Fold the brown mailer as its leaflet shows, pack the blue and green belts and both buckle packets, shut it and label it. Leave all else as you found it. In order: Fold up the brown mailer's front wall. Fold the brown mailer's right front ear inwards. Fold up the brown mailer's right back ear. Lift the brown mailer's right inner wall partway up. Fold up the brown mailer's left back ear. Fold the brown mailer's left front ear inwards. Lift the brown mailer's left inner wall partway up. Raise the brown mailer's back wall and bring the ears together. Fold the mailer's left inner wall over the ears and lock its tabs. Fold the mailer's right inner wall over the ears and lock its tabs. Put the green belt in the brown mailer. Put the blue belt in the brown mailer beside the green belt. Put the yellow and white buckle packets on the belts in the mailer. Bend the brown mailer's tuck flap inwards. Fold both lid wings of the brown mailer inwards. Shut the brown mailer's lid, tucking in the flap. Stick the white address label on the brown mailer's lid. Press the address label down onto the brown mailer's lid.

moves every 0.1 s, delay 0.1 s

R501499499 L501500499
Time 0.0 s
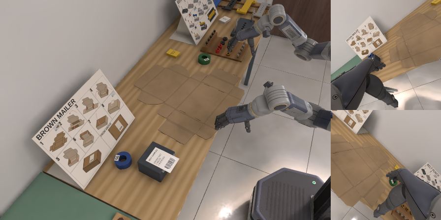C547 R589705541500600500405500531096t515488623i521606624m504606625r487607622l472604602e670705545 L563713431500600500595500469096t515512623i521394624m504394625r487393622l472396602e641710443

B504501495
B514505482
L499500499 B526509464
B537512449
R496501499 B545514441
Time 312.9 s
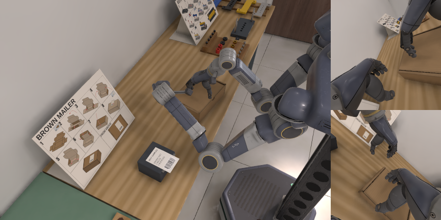C547 R535722486508600497409509541080t515499625i521594625m504594626r488594621l474592608e607725478 L496725483499598521506521402060t515491624i521416626m504416625r488415621l473413609e541722402

R501499500
hold
hold
hold
L505499485502495500500t500491500i500507500m500508500r500508500l500509500
L508498468504490500500t500487500i500511500m500512500r500512500l500512500
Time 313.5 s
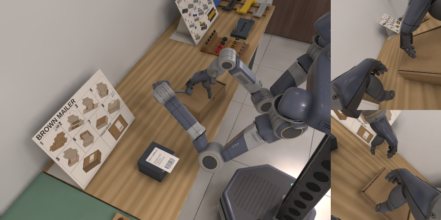C547 R535722486508600496409509541080t515499625i521594625m504594626r488594621l474592608e606725478 L497725481498598522509522403057t515490624i521417626m504417625r488416622l473415609e543724400

R502499499 L511498452505486500500i500511500r500511500
L514498441506483499500t500493499i500503499m500501499
L516497435508481499500t500500501i500503500m500502500l500502500
L516497432508480499500t500497500i500505500m500502500r500501500
L517498432507480499500t501485497i500511498m500506499
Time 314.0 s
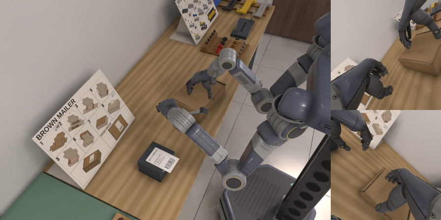C547 R535721486508600497409509541080t515499625i521594625m504594626r488594621l474592608e606725478 L503723449490594533540534415036t515479625i521428626m504427625r488427622l473425609e567739390

L517498432507480499500t500495499i500502499m500501500
L517498432507480499500t500503500i500496500
L516498432507481499500
L516498435507482499500t500506501
L515498440506482499500
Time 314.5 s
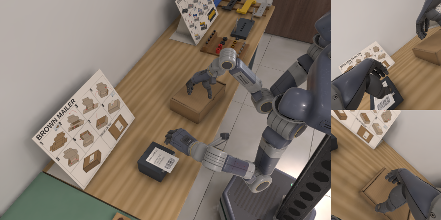C547 R535722486508600496409509541080t515499625i521594625m504594626r488594621l474592608e606725478 L511722413476588540568545442034t515477624i521428625m504428625r488427622l473426609e586745394

L512498452505486499500
L509498466504491499500
L505499483502495500500
L502499495
hold
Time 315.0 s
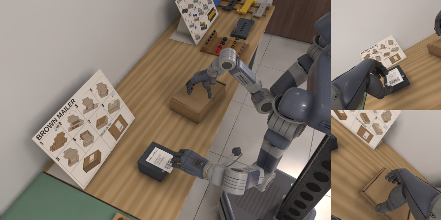C547 R535722486508600497409509541080t515499625i521594625m504594626r488594621l474592608e606725478 L514721397470586541576548456035t515478624i521428625m504428625r488427622l473426609e589745395

hold
hold
R500498500500499501500
R497495500500498502500
R492491500500495503500e494495507
R488487499500492504500e490493515
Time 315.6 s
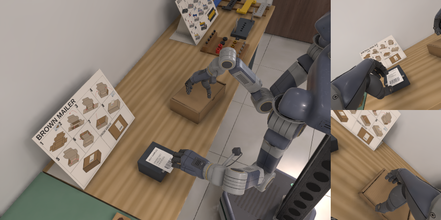C547 R533720486506600497408507538080t515499625i521594625m504594626r488594621l474592608e605724479 L514721397470586541576547456035t515478624i521428625m504428625r488427622l473426609e588745395

R485483500501490505500e488491521
R483480501501488505500e487489526
R483480502502486505500e487487532
R485481505503485505500e489486538
R487484509503485503500e492484542
